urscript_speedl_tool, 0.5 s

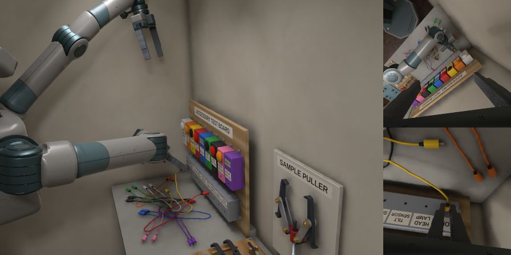R -77 622 1440, 69 69 22, -31 1 95, 13. L -163 86 1395, 22 97 -7, 28 0 96, 128. Base. Camera 1572, -2 28 96, 100 6 0

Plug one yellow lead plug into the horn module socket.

speedl(in_tool([0.000, 0.000, 0.001, 0.00, 0.00, 0.00]), a=5) # right
rq_move(255) # right
speedl(in_tool([0.001, -0.001, 0.000, 0.00, 0.00, 0.00]), a=5) # left
rq_move(0) # left
set_base([-0.001, 0.000, 0.001])
